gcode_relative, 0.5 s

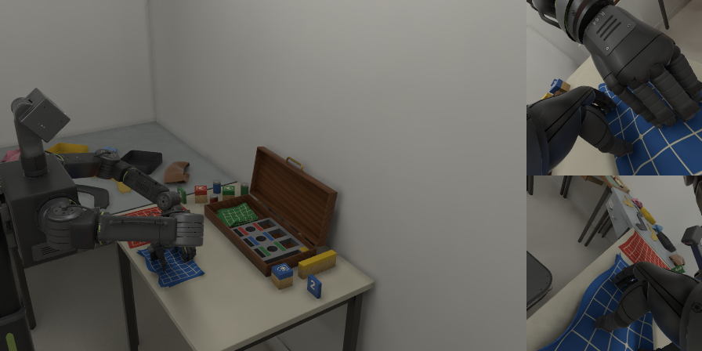R 392 8 15, 0 0 -100, -6 100 0, 62, tips 12 2 105, 18 76 105, 3 77 105, -11 77 102, -23 78 91. L 479 13 16, 0 0 -100, -7 100 0, 62, tips 12 -2 104, 18 -76 105, 3 -77 105, -11 -77 103, -23 -78 90. Base. Camera -119 -1412 1048, 50 75 -42, 84 -55 2

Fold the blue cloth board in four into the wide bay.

T1 G91 G1 X0.4 Y-0.2 Z-3.7 A0.0 B0.0 C0.0 S62.2
T2 G91 G1 X0.3 Y0.0 Z-3.8 A0.0 B0.0 C0.0 S62.3
